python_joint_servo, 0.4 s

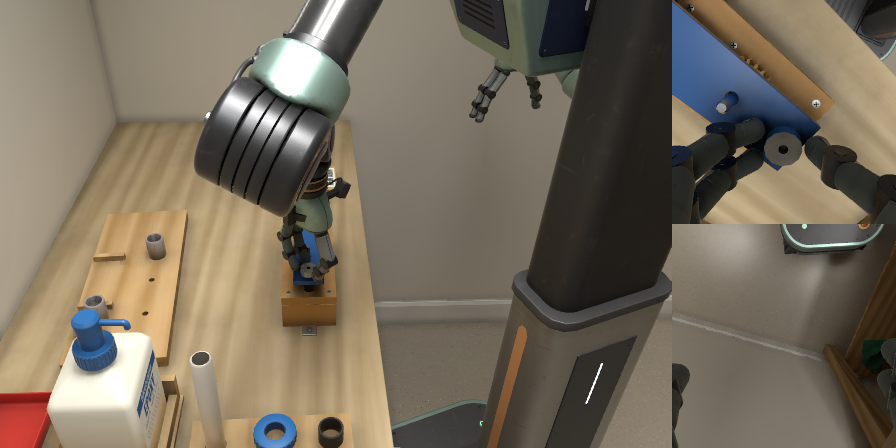R joints -1 -7 115 -7 -114 -93, 395 -212 188, 0 0 -100, 0 100 0, 126, tips 0 -75 146, 12 74 147, -12 74 147. L joints -57 43 132 23 -69 48, 144 328 116, 0 0 -100, -95 -31 0, 27, tips 0 23 146, 12 -21 147, -12 -22 147. Torso joints 872. Base. Camera -568 579 751, 74 -31 -59, -38 -93 1
right.servo_j([-0.018, -0.119, 2.007, -0.131, -1.987, -1.626])
right.gripper.move(0.126)
right.move_thumb(0.000, -0.075, 0.146)
right.move_index(0.012, 0.074, 0.147)
right.move_middle(-0.012, 0.074, 0.147)
left.servo_j([-1.001, 0.748, 2.307, 0.400, -1.202, 0.831])
left.gripper.move(0.027)
left.move_thumb(0.000, 0.023, 0.146)
left.move_index(0.012, -0.021, 0.147)
left.move_middle(-0.012, -0.022, 0.147)
torso.move(0.872)
base.move(0.000, 0.000, 0.000)

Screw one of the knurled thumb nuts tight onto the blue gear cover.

left.servo_j([-0.992, 0.732, 2.308, 0.395, -1.215, 1.762])
